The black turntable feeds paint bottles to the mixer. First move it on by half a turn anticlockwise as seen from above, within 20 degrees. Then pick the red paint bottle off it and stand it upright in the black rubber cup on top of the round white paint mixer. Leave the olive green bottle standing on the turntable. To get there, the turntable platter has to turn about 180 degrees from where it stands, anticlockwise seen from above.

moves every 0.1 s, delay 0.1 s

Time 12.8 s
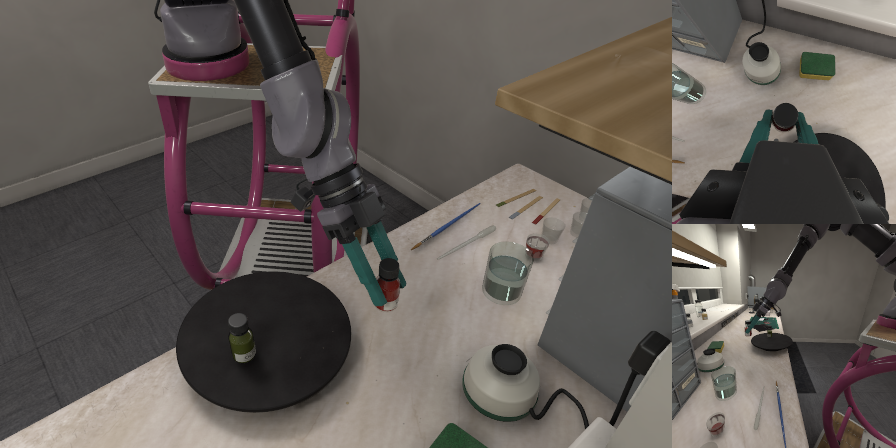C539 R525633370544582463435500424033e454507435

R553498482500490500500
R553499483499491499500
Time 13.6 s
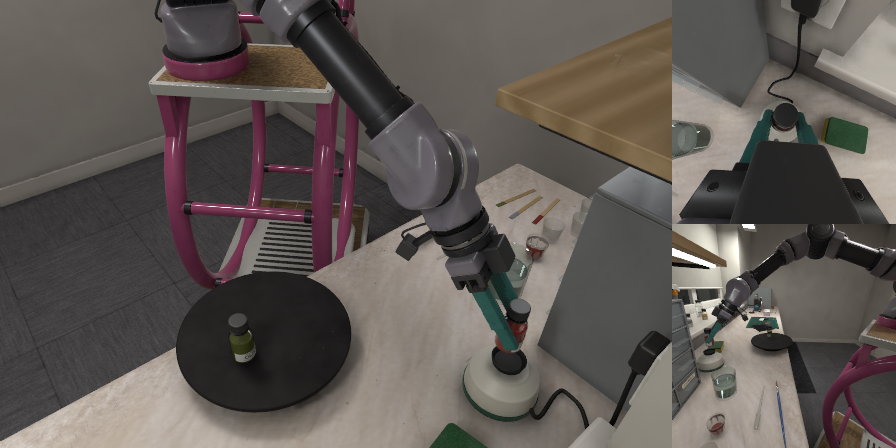C539 R560638357549582472450500413033e466533427

hold
hold
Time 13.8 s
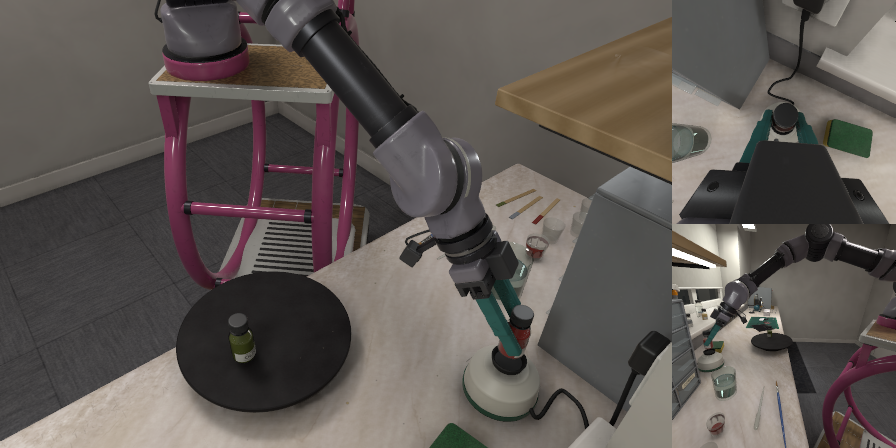C539 R560640357549582472450500413033e466533427

hold
hold
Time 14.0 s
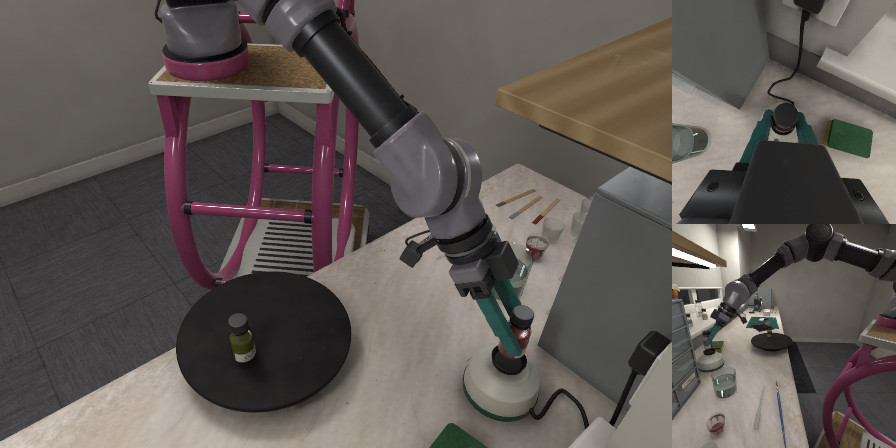C539 R560640357549582472450500413033e466533427

hold
R499497501
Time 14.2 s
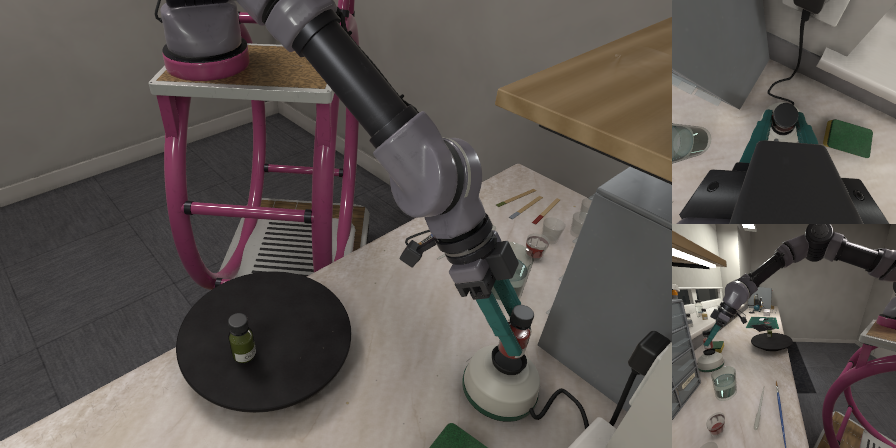C539 R560640357549582472450500413033e466533427

R498497501
hold
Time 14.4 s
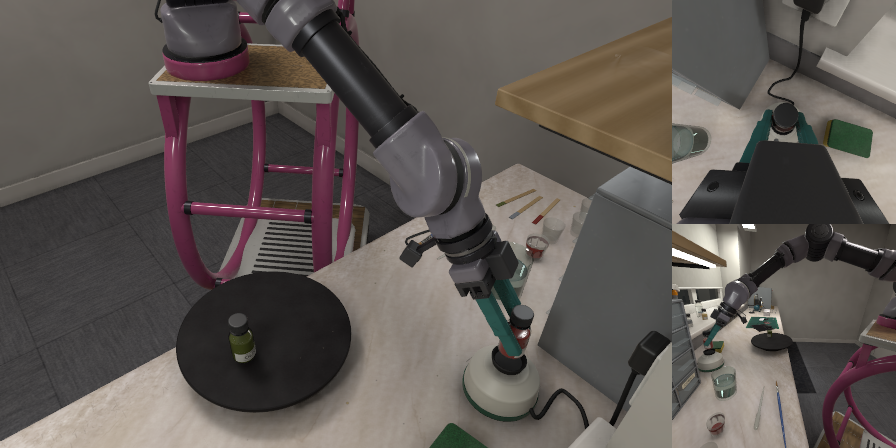C539 R560639357549582472450500414033e466533427

hold
hold
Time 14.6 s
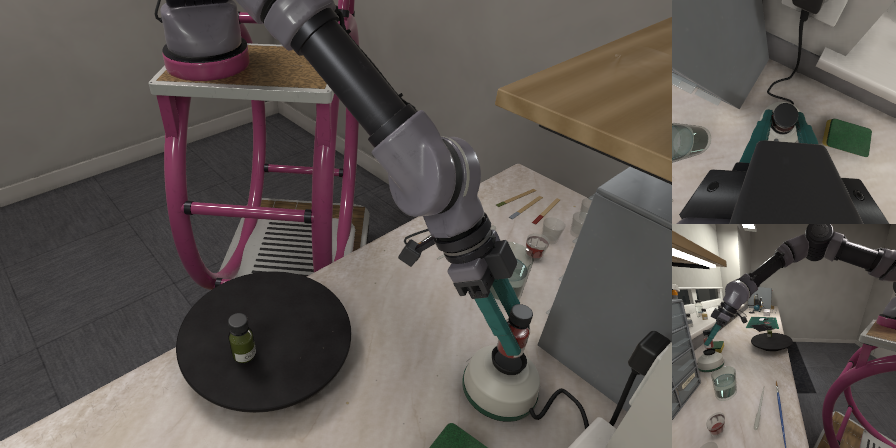C539 R560639357549582472450500414033e466533427

R500501501
R500503500
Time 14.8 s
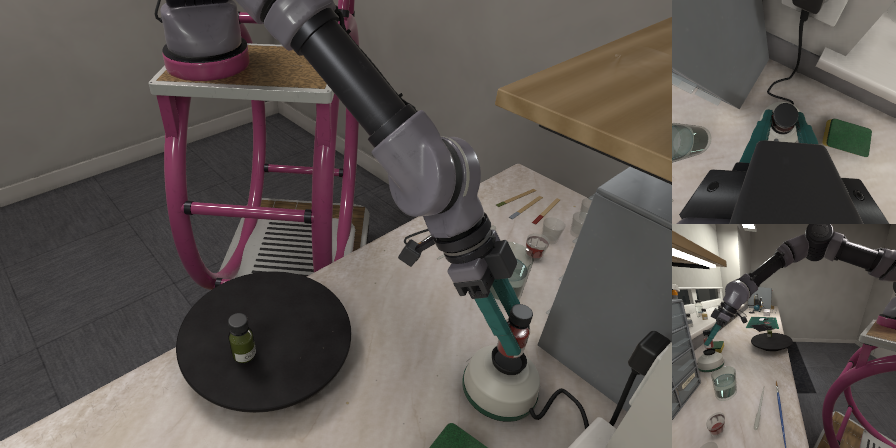C539 R560639357549582472450500414033e466533427

R500506500
R500507501
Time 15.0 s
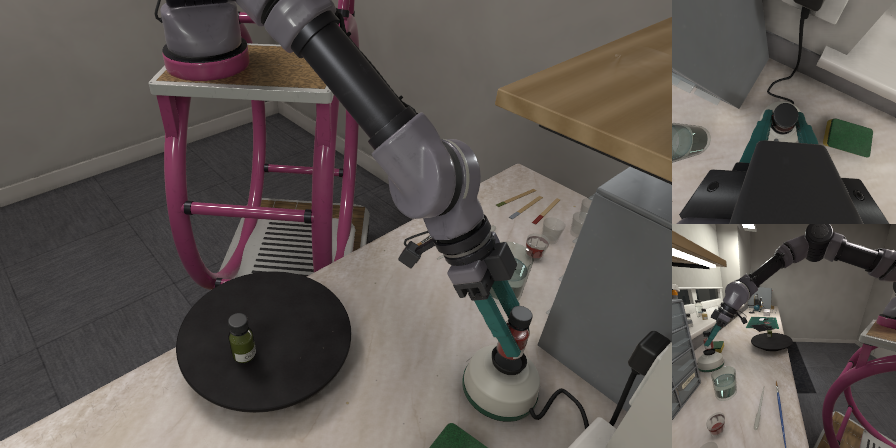C539 R560641357549582472450500414033e466534426

R500507501
R500505501
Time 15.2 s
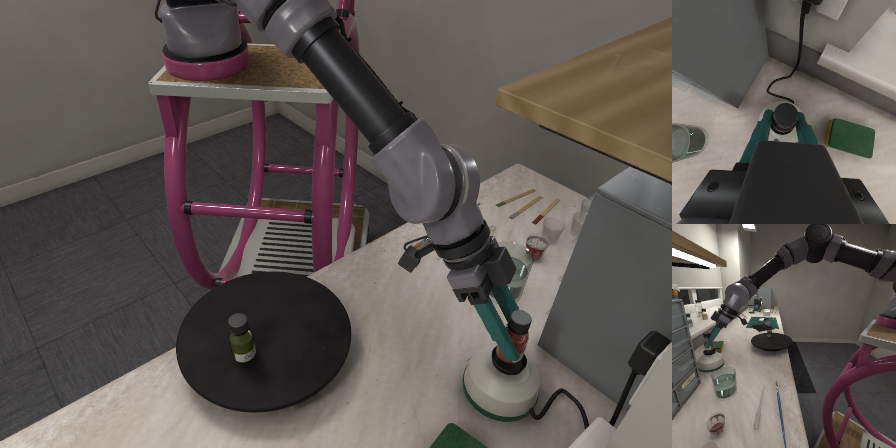C539 R560643357549582472450500414033e467535426

R500503501
R500501501
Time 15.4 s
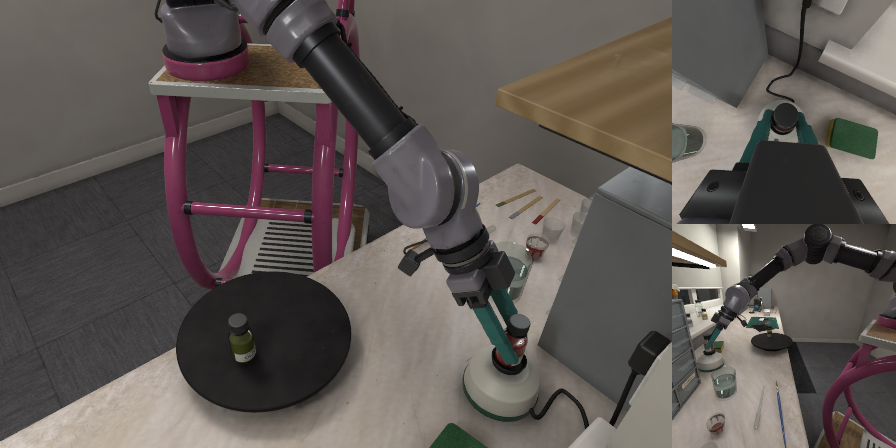C539 R560644357549582472450500414033e467536426

hold
hold
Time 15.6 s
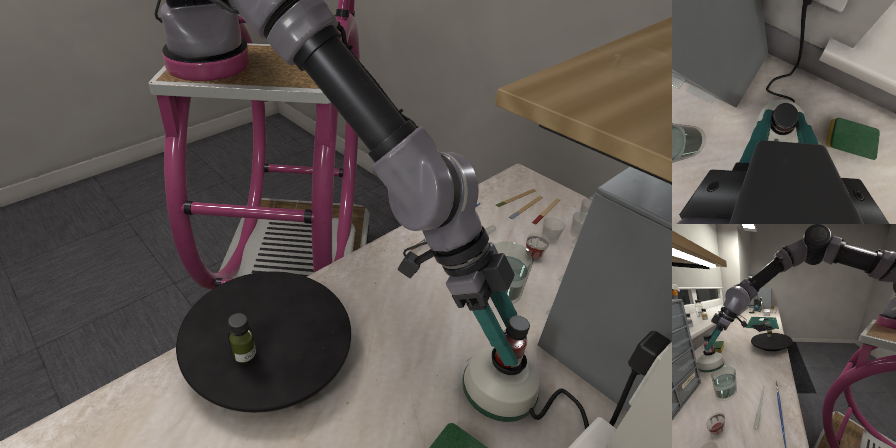C539 R560645357549582472450500414033e467536426

hold
hold
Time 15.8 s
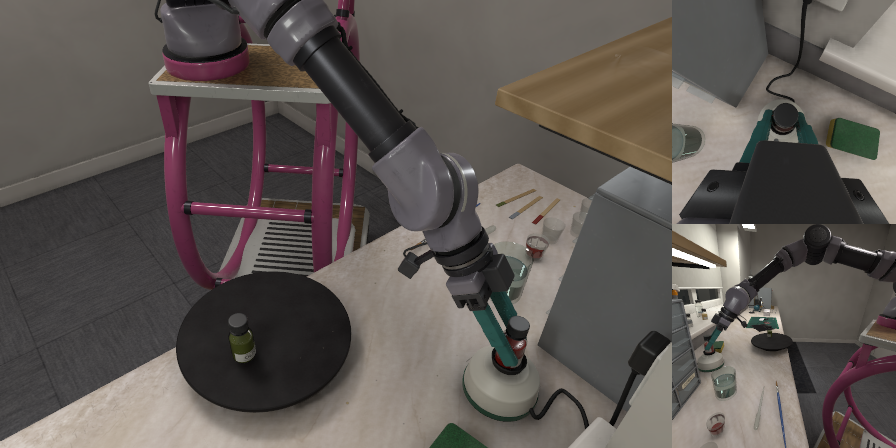C539 R560644357549582472450500414033e467536426

hold
R501499501
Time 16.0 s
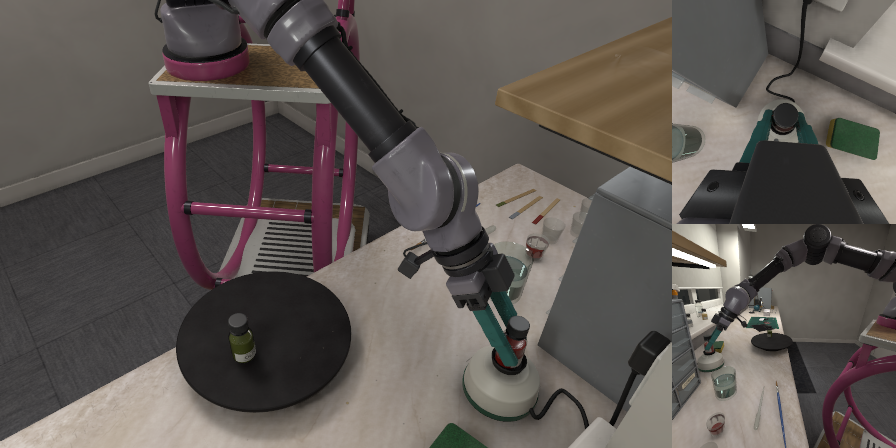C539 R560644357549582472450500414033e467536426

hold
hold
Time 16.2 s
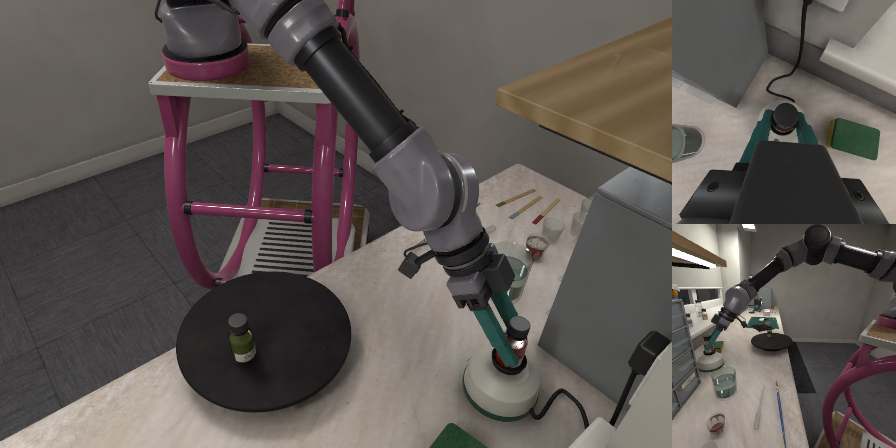C539 R560645357549582472450500414033e467537426

hold
R500498501500500500535
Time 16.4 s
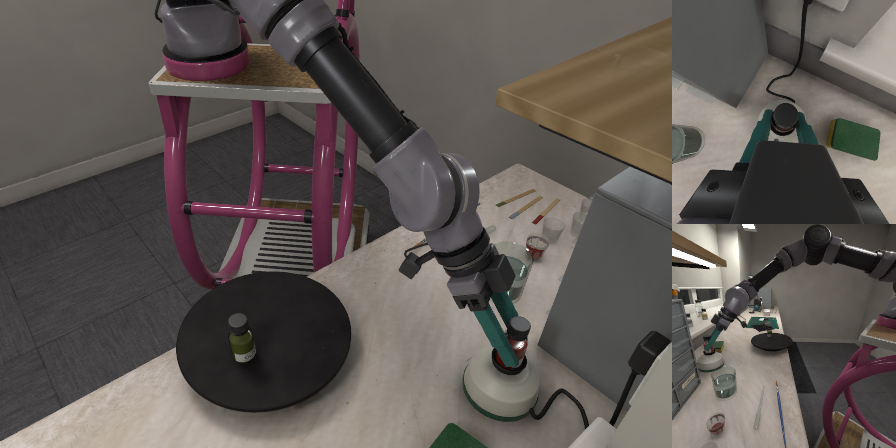C539 R560645357549582472450500414033e467537426

hold
hold
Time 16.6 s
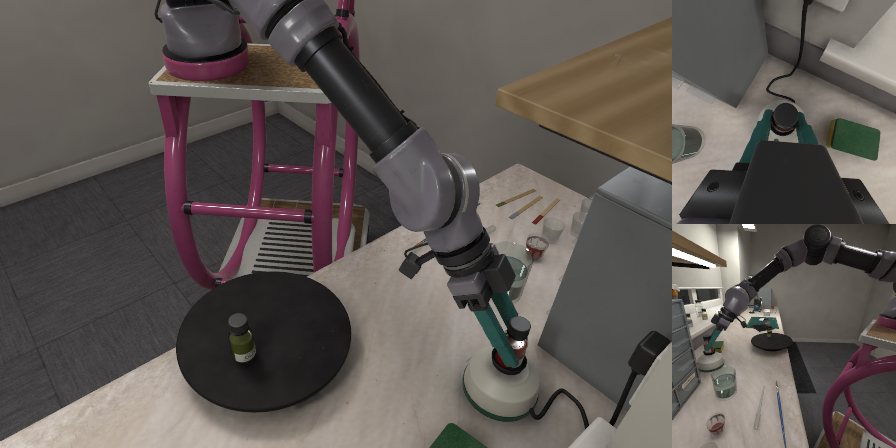C539 R560645357549582472450500414033e467537426

hold
hold
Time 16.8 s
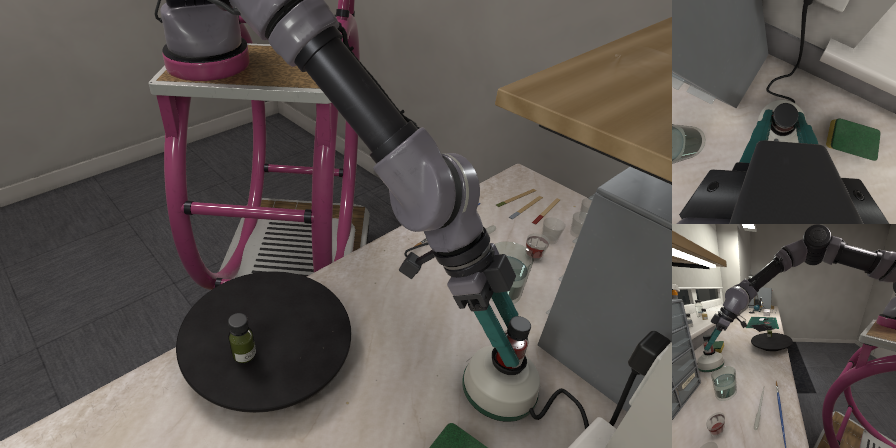C539 R560645357549582472450500414053e467537426

hold
hold
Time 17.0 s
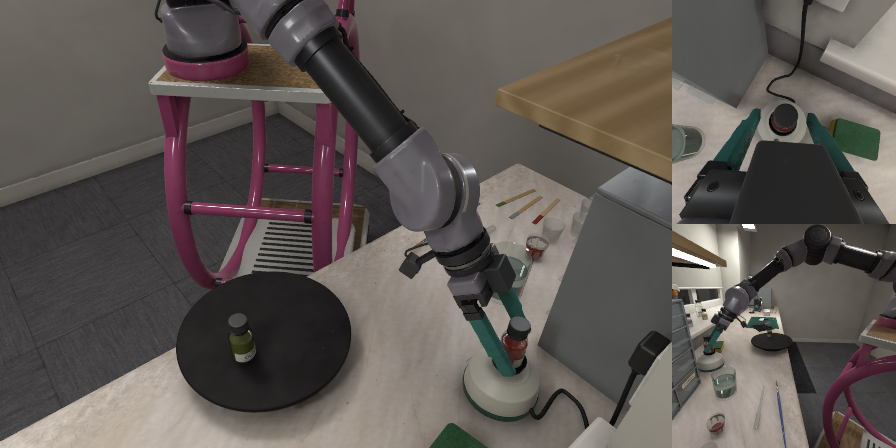C539 R560645357549582472450500414068e467537426

hold
R498497503
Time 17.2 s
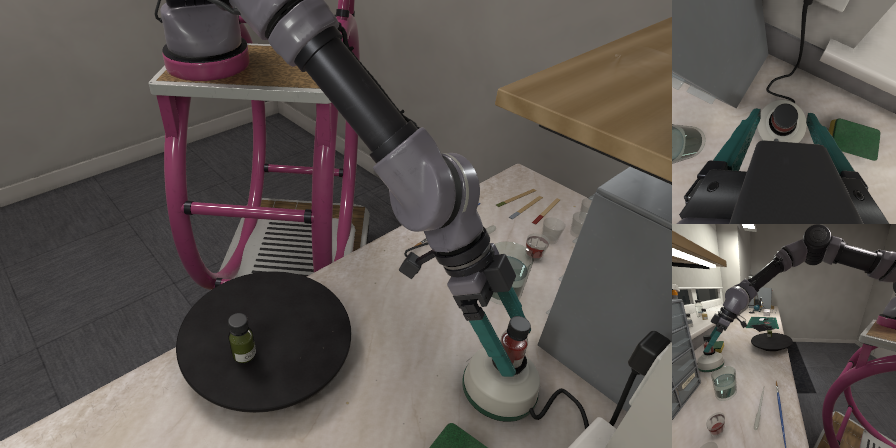C539 R560645357549582472450500414068e467537426

R494495505
R488490507
